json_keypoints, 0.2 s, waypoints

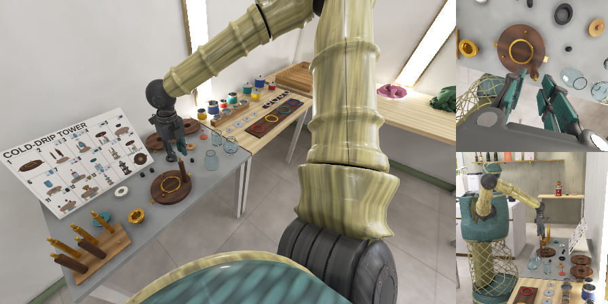R 616 -220 210, 1 0 -100, 12 -99 0, 32. Camera 113 -55 670, 56 -47 -68, -64 -77 0
{"arm": {"points": [614.9, -220.9, 329.7, 612.4, -194.5, 209.8, 618.6, -246.1, 209.6]}}

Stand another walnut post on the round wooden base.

{"arm": {"points": [605.6, -178.7, 343.1, 602.8, -152.6, 223.1, 609.1, -204.2, 223.0]}}
